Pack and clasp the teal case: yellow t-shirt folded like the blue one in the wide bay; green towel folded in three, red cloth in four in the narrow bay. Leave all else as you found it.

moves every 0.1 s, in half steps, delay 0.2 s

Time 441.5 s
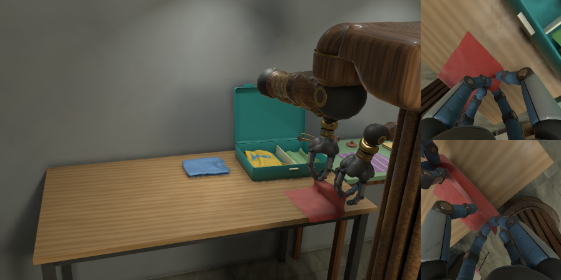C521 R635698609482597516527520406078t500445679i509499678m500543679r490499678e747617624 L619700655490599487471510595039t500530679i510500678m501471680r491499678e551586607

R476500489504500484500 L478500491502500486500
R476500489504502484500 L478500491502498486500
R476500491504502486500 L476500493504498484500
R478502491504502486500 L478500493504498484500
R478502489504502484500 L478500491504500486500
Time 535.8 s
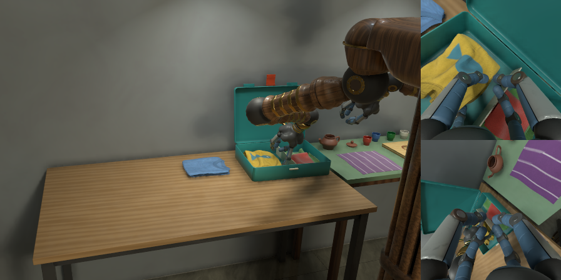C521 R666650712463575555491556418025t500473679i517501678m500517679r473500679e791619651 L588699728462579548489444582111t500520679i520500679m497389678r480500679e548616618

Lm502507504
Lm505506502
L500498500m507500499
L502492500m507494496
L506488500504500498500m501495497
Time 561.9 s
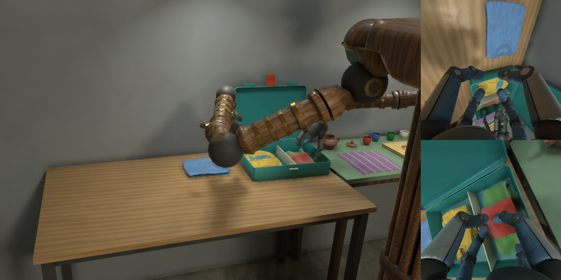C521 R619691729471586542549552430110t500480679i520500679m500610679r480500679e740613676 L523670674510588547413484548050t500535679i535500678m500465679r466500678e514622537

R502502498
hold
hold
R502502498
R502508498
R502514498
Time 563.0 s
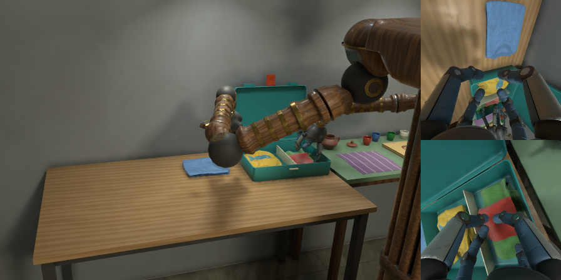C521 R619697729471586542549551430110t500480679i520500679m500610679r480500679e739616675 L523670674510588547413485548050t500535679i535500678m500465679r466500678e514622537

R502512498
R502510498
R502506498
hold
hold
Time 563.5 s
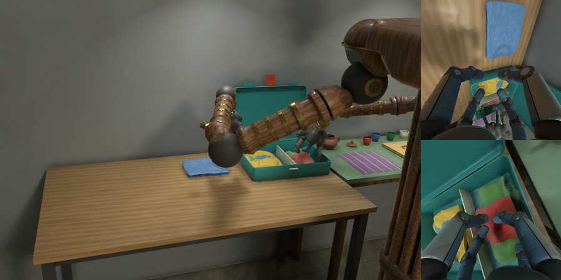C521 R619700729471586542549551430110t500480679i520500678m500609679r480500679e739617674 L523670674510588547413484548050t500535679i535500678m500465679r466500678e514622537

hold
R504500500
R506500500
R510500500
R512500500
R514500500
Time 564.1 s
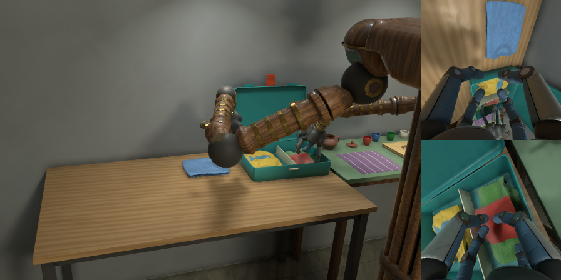C521 R620700729471586542549551430109t500480679i520500678m499609679r480500679e739617674 L523670674510588547413485548050t500535679i535500678m500465679r466500678e514622537

R514500502
R514500502
R514500502
R514500500
R512500500
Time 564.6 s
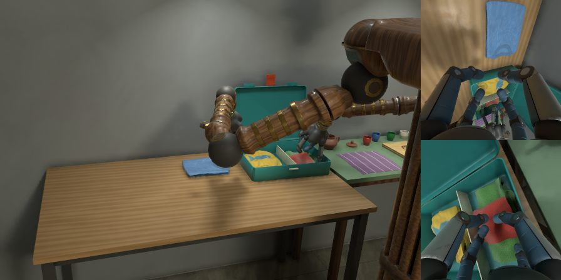C521 R622700730471586542549551429109t500480679i520500678m498608679r480500679e742617674 L523670674510588547413484548050t500535679i535500678m500465679r466500678e514622537

R510500500
R510500500
hold
hold
hold
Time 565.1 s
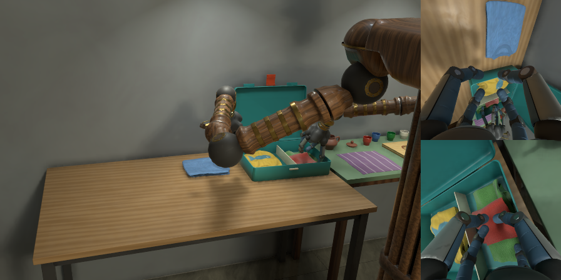C521 R624700730471586542549551429109t500480679i520500679m498608679r480500679e743617673 L523670674510588547413485548050t500535679i535500678m500465679r466500678e514622537

hold
R502494498
R502486498
R502476500
R502468500
R500464500
R500462500500502500500
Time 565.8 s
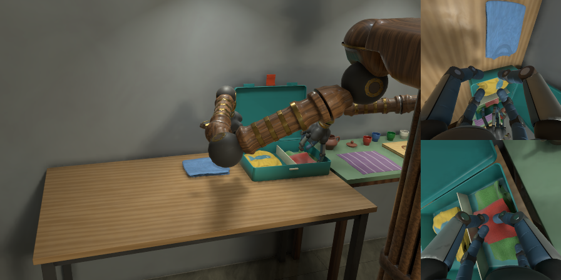C521 R624695731471586542549552430110t500480679i520500678m500609679r480500679e744615674 L523670674510588547413484548050t500535679i535500678m500465679r466500678e514622537

R500460500500506500500
R502460500500508502500
R500460500500508502500
R502460500500508500500
R502462500498510500500
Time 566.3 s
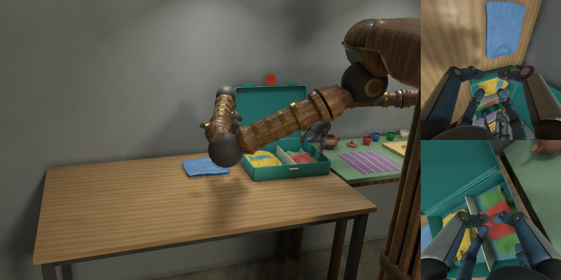C521 R623684731472585544544552427110t500480679i520500679m500609679r480500679e744611676 L523670674510588547413485548050t500535679i535500678m500465679r466500678e514622537

R500462500498510502500
R500460502500508502500
R500460502500508500500e490478510
R502460502500510500500e488478510
R500462502500510502500e488482508
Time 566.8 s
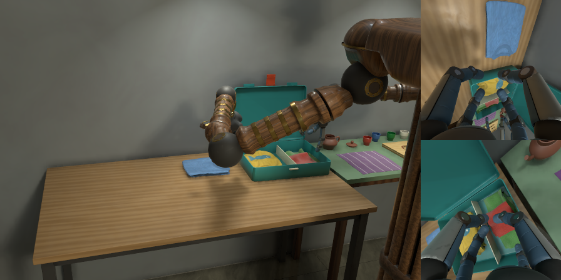C521 R623675732475586545538552423110t500480679i520500679m500609679r480500679e743607678 L523670674510588547413485548050t500535679i535500678m500465679r466500678e514622537

R500464502500508502500e488484508
R502468502500506500500e488488506
R502476502500506500500e490492504
R502482500
R504490500
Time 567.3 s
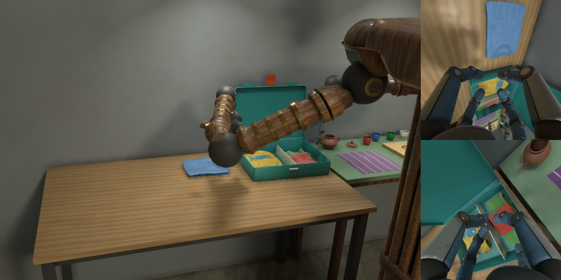C521 R623666733478586547532552421110t500480679i520500679m500609679r480500679e741602680 L523670674510588547413484548050t500535679i535500678m500465679r466500678e514622537

hold
hold
hold
Rt500491498m500493501
Rm500483505
R502498498t500491498m500483505
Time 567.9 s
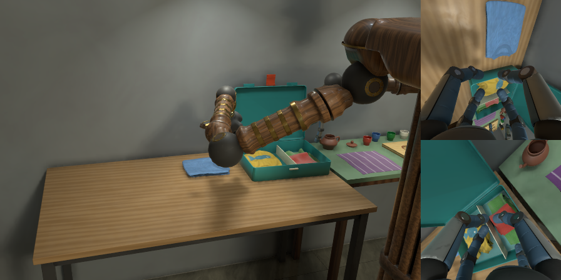C521 R623665733478586547532552420110t500478679i520500679m500608679r480500679e741602680 L523670674510588547413484548050t500535679i535500678m500465679r466500678e514622537

Rt500487500m500482504
Rt500485501m500482503
Rt500483501m500482502
Rt500483501m500482501
Rm500482500
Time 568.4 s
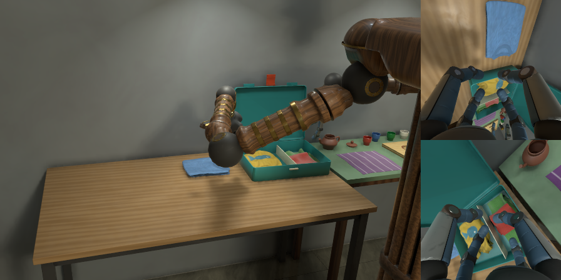C521 R623665733478586547532552420104t500457678i520500679m500580685r480500679e741602680 L523670674510588547413485548050t500535679i535500678m500465679r466500678e514622537

Rm500485499
Rm500489498
Rm500492498
Rm500493498
Rm500493498
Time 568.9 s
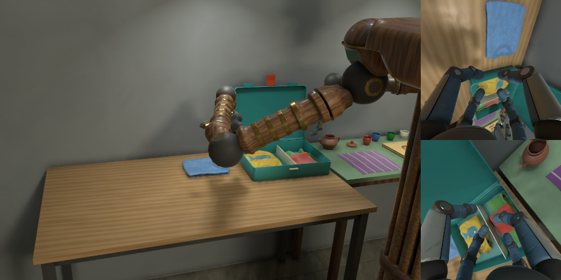C521 R623665733478586547532552420094t500445679i520500679m500559684r480500679e741602680 L523670674510588547413484548050t500535679i535500678m500465679r466500678e514622537

R502492498m500494497
R500484498500502500500m500495497
R500476498m500495497
R500472498500502500500
R500466500m500498499
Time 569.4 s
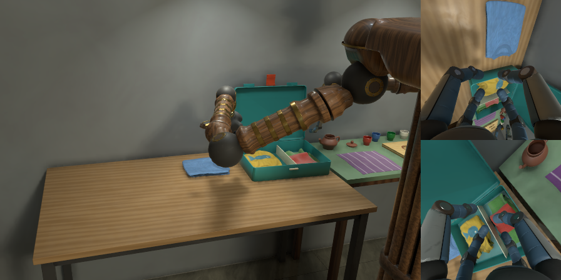C521 R623662733479586547531552420085t500445679i520500679m500549680r480500679e741600680 L523670674510588547413484548050t500535679i535500678m500465679r466500678e514622537

R498464500500502500500
R498460502500504500500
R498456504
R496452506500504500500
R496454506500504498500
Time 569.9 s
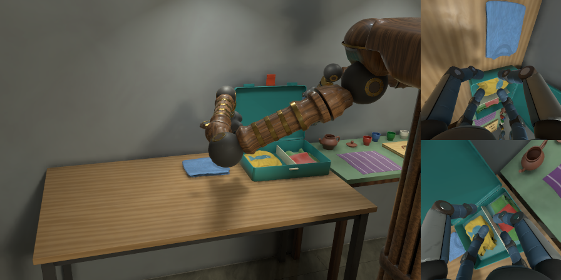C521 R622652734480586548529552419083t500445679i520500679m500548679r480500679e739595682 L523670674510588547413485548050t500535679i535500678m500465679r466500678e514622537

R498454508500504498500
R496456510
R496460510500504500500
R496460512
R498462514502504500500
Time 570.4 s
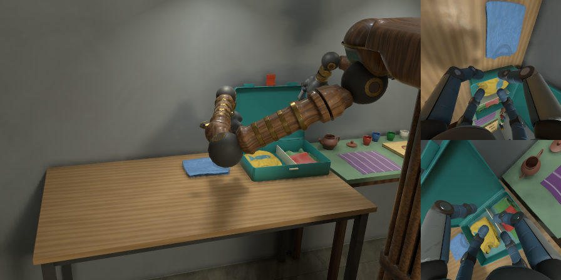C521 R620640736483586548527551418083t500445679i520500679m500548679r480500679e735589684 L523670674510588547413484548050t500535679i535500678m500465679r466500678e514622537

R496466514502504500500
R496468514500504500500
R496470516500504498500
R498472516
R498474518502504500500
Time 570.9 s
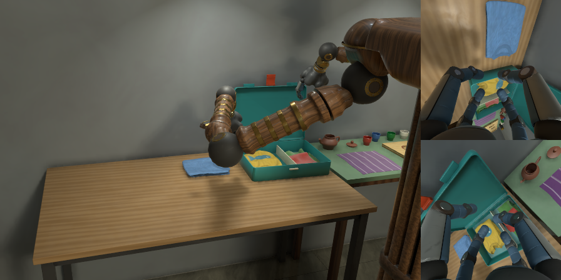C521 R618631741485586549524551417083t500445679i520500679m500548679r480500679e730583685 L523670674510588547413484548050t500535679i535500678m500465679r466500678e514622537

R498478518
R496482518500504500500e476480503
R496484518500504500500e478484501
R495484520
R497488520500502500500
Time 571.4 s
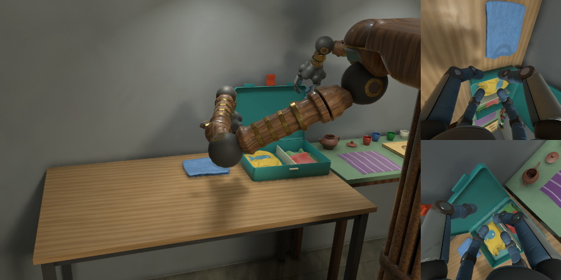C521 R616626746487586550521551417083t500445679i520500679m500548679r480500679e726579685 L523670674510588547413485548050t500535679i535500678m500465679r466500678e514622537

R497492522
R497492528500502500500
R495492532
R493492534
R495494536500500500500
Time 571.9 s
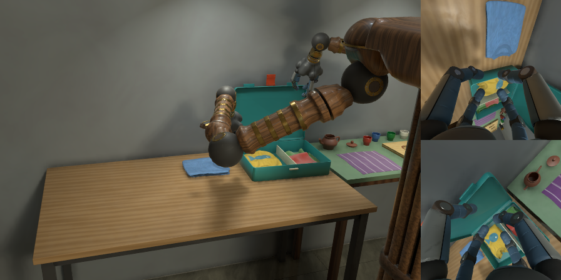C521 R614624754488586549520550416083t500445679i520500679m500548679r480500679e721577685 L523670674510588547413484548050t500535679i535500678m500465679r466500678e514622537

R495494536
R495496536
R495498532500500500500
R497498530
R497500526500500500500
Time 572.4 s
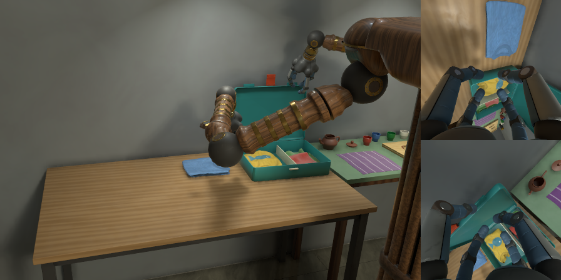C521 R612623764489587548521549415083t500445679i520500679m500548679r480500679e713575685 L523670674510588547413484548050t500535679i535500678m500465679r466500678e514622537

R497502522
R497502520
R500502516
R500502512500500500500
R502502508
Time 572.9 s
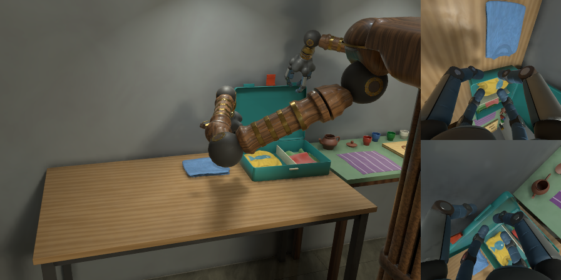C521 R610624771489587548521549415083t500445679i520500679m500548679r480500679e708574684 L523670674510588547413484548050t500535679i535500678m500465679r466500678e514622537

R502500504
R502498500
hold
hold
R504502496
R504508496498500500500
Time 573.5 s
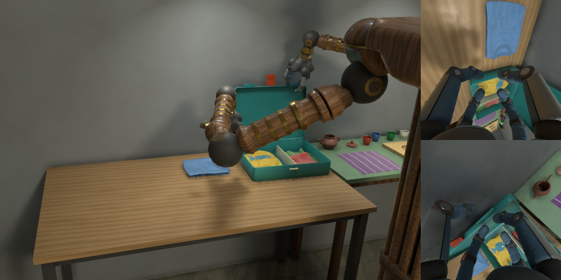C521 R610625773489587547521549415083t500445679i520500679m500548679r480500679e706574684 L523670674510588547413484548050t500535679i535500678m500465679r466500678e514622537

R504514496
R502518496
R502522496498500500500
R504520496e488506498
R504520496498500500500e488504498
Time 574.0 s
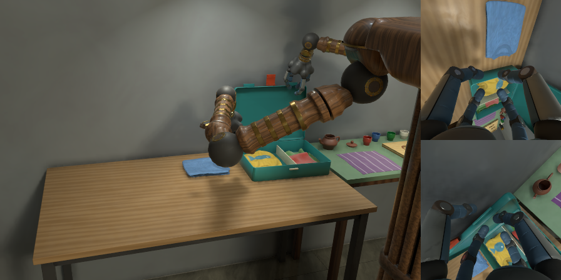C521 R610630772489588546521547414083t500445679i520500679m500548679r480500679e706577684 L523670674510588547413484548050t500535679i535500678m500465679r466500678e514622537

R504518498
R504520496
R504520496498500500500
R504514498
R502508498
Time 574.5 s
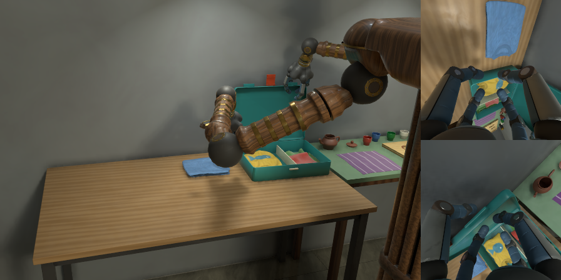C521 R610636772490589545521546414083t500445679i520500679m500548679r480500679e706579683 L523670674510588547413484548050t500535679i535500678m500465679r466500678e514622537

R502504496
hold
hold
R504498498
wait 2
R504498496
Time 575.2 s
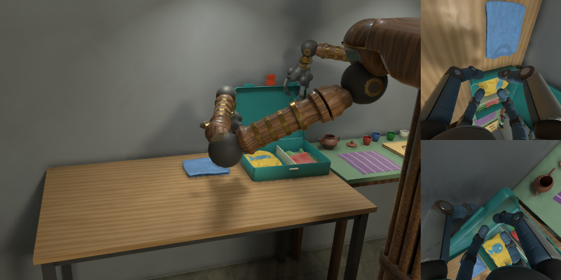C521 R610637772490589544521546413083t500445679i520500679m500548679r480500679e705580683 L523670674510588547413484548050t500535679i535500678m500465679r466500678e514622537

R504496492
R506496488
R506496486
R506496482502500502500t500501500
R507494478t500503500
R509494474502500500500t500504500
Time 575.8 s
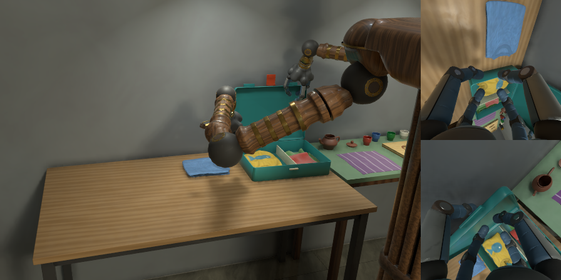C521 R610637769489589545521546414084t500444679i520500679m500548679r480500679e709580684 L523670674510588547413485548050t500535679i535500678m500465679r466500678e514622537

R509494472502500500500t500505500
R511496470502500500500
R511496468502500500500t500502499
R509496466504500502500t500498499
R511496464t500495499e522504501
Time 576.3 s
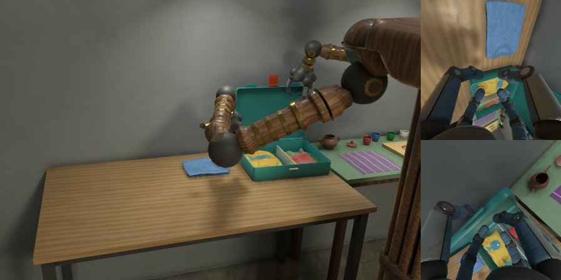C521 R612636763489588547521548415080t500449679i520500679m500548679r480500679e715582684 L523670674510588547413485548050t500535679i535500678m500465679r466500678e514622537

R511498462502500500500t500493500e518500500
R511498462504500500500t500494500
R509500460t500498501
R511502460504500500500t500503501
R513504460504500500500t500509501
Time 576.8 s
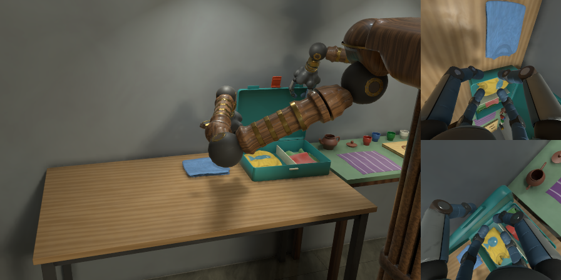C521 R614636753488586550520552417088t500441678i520500679m500548679r480500679e723583685 L523670674510588547413485548050t500535679i535500678m500465679r466500678e514622537

R511504460504500502500t500513500
R511504460t500512499
R511506462502500500500t500507498
R511506464504500500500t500497499
R511508464504500500500t500492500
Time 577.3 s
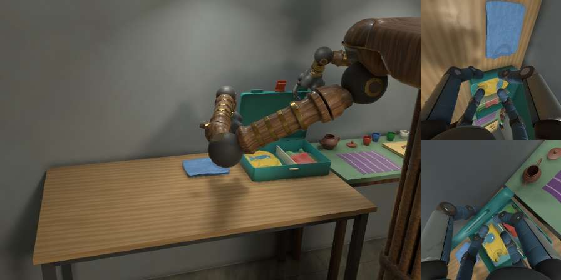C521 R617637743487584553520555419074t500454679i520500679m500548679r480500679e729586684 L523670674510588547413485548050t500535679i535500678m500465679r466500678e514622537

R511508466504500500500t500491501
R509508468504500500500
R509508470e510506498
R509508472502500502500e508506498
R507506476e506508498
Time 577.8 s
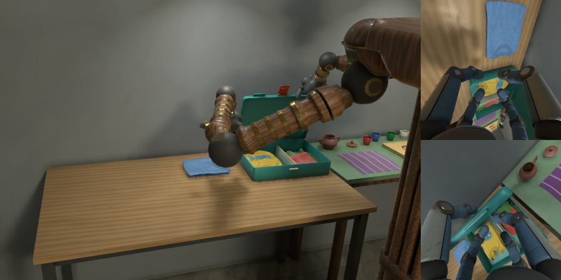C521 R619639734487581557519558421083t500446679i520500679m500548679r480500679e733589684 L523670674510588547413485548050t500535679i535500678m500465679r466500678e514622537

R507506478502500500500e504508498
R506506484502500500500e498502500
R504504486502500500500e498502500
R504502490e496504500
R504500494e500508498
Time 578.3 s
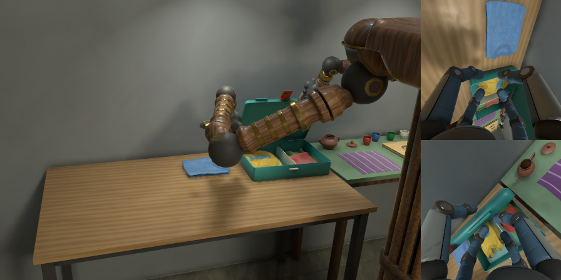C521 R620642728486580559519560423083t500445679i520500679m500548679r480500679e735590684 L523670674510588547413485548050t500535679i535500678m500465679r466500678e514622537

R504498496e496502500
Re498502500
hold
hold
R504502494502500500500
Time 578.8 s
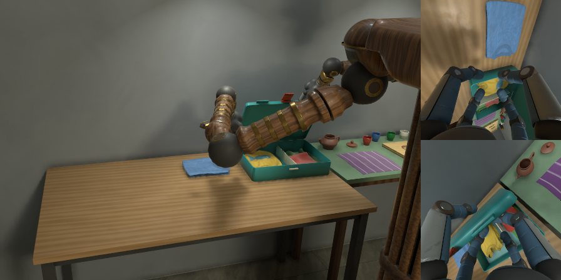C521 R621642727486580559519560423083t500445679i520500679m500548679r480500679e735591683 L523670674510588547413485548050t500535679i535500678m500465679r466500678e514622537

R504504490
R506504486502500500500
R506504484
R506506482502500502500
R506508482504500502500
